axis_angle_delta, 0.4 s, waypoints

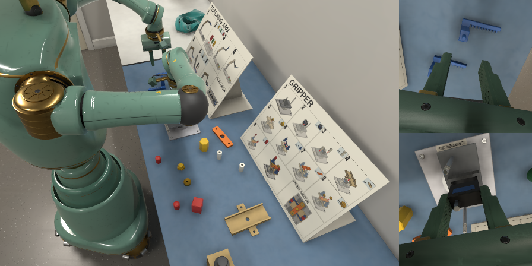R 424 -18 89, 0 0 -100, 0 100 0, 39. L 407 236 124, 0 2 -100, -100 9 0, 38. Base. Camera 260 -754 847, 20 61 -77, 95 -31 0

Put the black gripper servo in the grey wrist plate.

right position: 0.1 -0.1 -0.6; gripper: 2.9
left position: 0.0 0.0 0.0
base: 0.0 0.0 0.0
